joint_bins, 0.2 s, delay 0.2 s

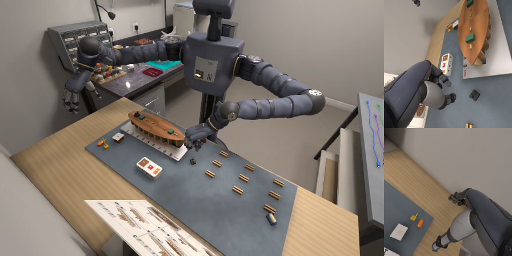R joints 77 51 -51 94 -119 88 -147, 618 -304 234, 0 0 -100, 100 0 0, 96, tips 15 -12 123, 21 106 124, 4 106 125, -13 107 122, -28 104 102. L joints 93 56 -95 114 86 -45 -9, 519 141 119, 18 1 -98, -42 91 -6, 7, tips 15 -31 125, 16 -63 125, 6 -44 74, -10 -41 66, -21 -40 59. Torso joints 619. Base. Camera 963 327 671, -67 -30 -67, -45 89 6

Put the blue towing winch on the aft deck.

128 128 128 128 128 128 128 255 128 128 128 128 128 128 128 128 128 128 128 128 128 128 128 125 144 127 107 155 127 92 18 128 128 128 128 128 128 128 128 128 128 128 128 128 128 128 129 128 128 128
